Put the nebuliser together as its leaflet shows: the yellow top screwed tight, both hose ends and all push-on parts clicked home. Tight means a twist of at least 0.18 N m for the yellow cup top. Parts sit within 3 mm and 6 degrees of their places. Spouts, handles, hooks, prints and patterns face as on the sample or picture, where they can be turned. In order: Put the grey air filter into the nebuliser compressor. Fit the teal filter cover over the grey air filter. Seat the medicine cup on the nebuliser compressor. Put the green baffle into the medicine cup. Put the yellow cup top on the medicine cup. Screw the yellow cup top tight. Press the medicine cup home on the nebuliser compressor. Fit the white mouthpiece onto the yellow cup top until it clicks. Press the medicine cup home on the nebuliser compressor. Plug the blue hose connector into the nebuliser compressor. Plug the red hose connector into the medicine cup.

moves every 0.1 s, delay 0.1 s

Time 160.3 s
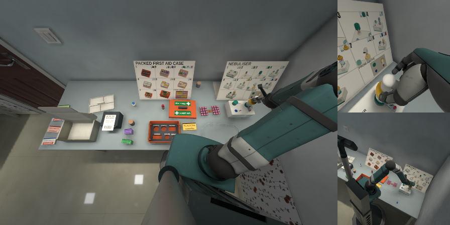C567 R647660343492592539597498524033t515514624i515579626m507544572e587541280

hold
hold
R500491500
R500483500
R498478499498497499500
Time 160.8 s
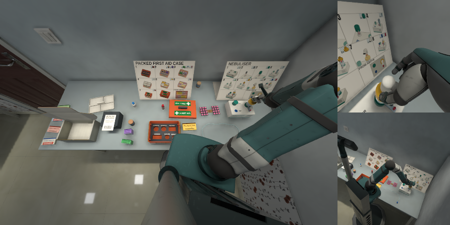C567 R647658343492592539597498524033t515514624i515579626m507544574e586540279

R497479499496495498500
R497486499494492497500
R496495499492490496500
R495500498491489496500
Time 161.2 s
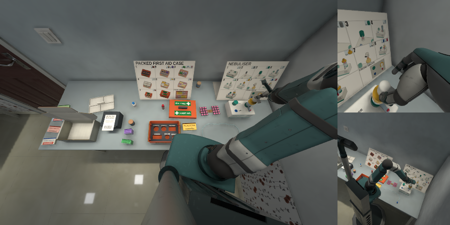C567 R646650342493595531594496533032t515514624i515579626m507544574e581536275

R495501498491489496500
R495501498492489496500
R495501499492489496500
R495501498492489497500
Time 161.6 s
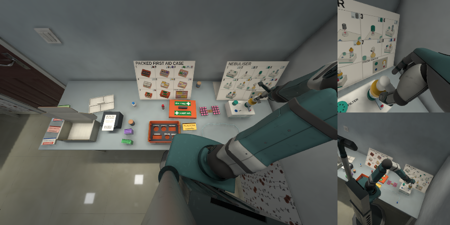C567 R644651341495598518587496549032t515514624i515579626m507544574e580535275

R495501498492489497500
R495501498492489497500
R496501498493490497500
R496501498494492498500
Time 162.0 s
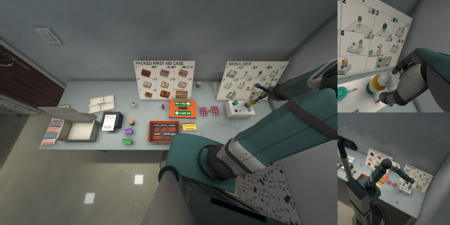C567 R642652339498600505578498563032t515514624i515579626m507544574e579535275

R497500499496494498500
R498500500498497499500
hold
hold
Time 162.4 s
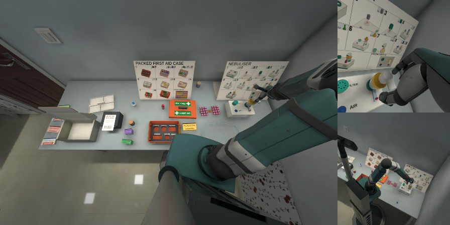C567 R641652339500600500573500568032t515514624i515579626m507544574e579535275

hold
R500504500
R500507500
R500508500
R500507500
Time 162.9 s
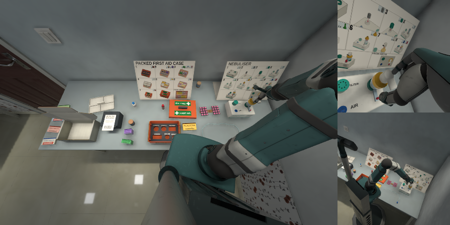C567 R641653339500600500573500568032t515514624i515579626m507544574e579535276

R500505500
R500506500
hold
Ri501501500
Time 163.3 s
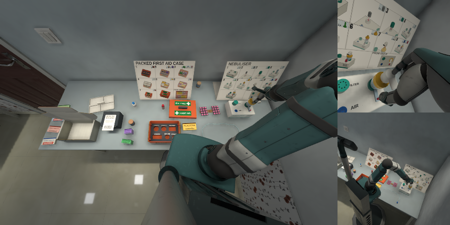C567 R641655339501600501573499568032t515514624i515579625m507544574e581536277

Ri501502500
hold
hold
R500507499
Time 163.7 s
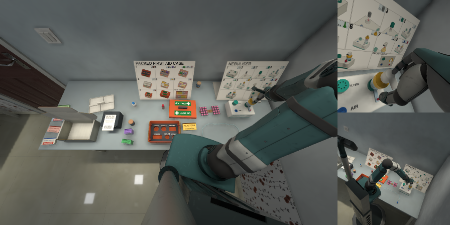C567 R641655339501600501573499568032t515514624i515579625m507544574e581536277

R500510500
R500512499
R500512499i500500501
R499512499
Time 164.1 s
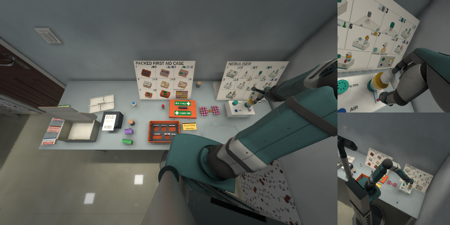C567 R642655340502600502573497568033t515514624i515581625m507544574e581537277

Ri500499501
hold
hold
R499514498
R499516498i501499501
